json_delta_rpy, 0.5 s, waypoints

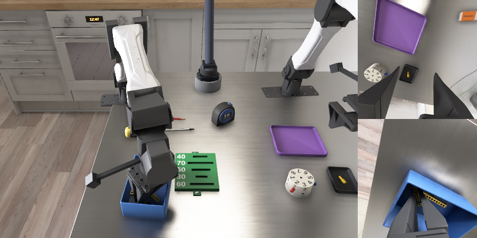R 523 -239 22, -1 -2 -100, -86 -52 2, 12. L 397 294 123, 0 1 -100, -4 100 1, 75. Camera 943 -164 595, -78 4 -62, 6 100 -1

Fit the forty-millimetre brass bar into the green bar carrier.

{"right": {"position": {"x": -7.4, "y": 10.5, "z": 14.0}, "rotation": {"roll": 1.6, "pitch": -0.7, "yaw": -30.3}, "grip": 0.20}}
